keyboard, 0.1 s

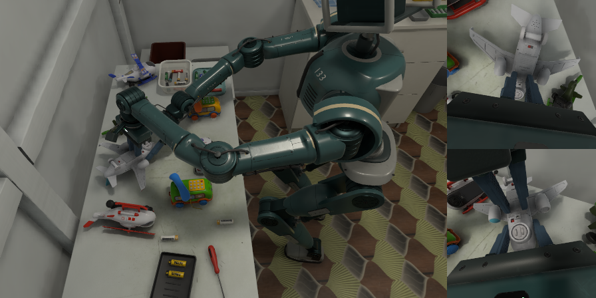R -263 822 634, -62 53 -57, -71 -8 70, 46. L -280 781 610, -16 99 -4, -72 -9 69, 20. Base. Camera 1614, 0 79 62, 100 0 0

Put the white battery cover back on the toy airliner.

R> x9 L> d4 r11 s5 e1
